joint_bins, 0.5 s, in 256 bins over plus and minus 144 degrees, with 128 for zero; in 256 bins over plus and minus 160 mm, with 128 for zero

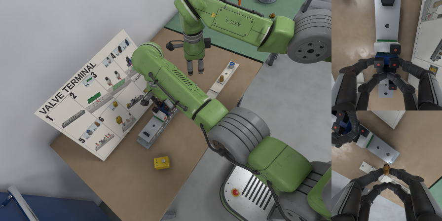R joints -18 -5 88 27 125 141 -163, 516 -54 136, 0 0 -100, 60 -80 0, 9, tips 18 -13 146, 18 12 146, -18 6 146, -18 -5 146. L joints -11 1 75 27 137 127 -33, 554 102 74, 0 -3 -100, 100 1 0, 45, tips 18 30 145, 18 -31 145, -18 -4 144, -18 5 145. Torso joints 739. Base. Camera 229 330 699, 42 -28 -86, -77 -61 -18

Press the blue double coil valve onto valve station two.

128 127 128 128 128 128 128 0 128 128 128 128 128 128 128 128 128 128 128 128 128 127 129 128 128 129 128 61 128 128 128 128 128 128 128 128 128 128 128 128 128 128 128 128
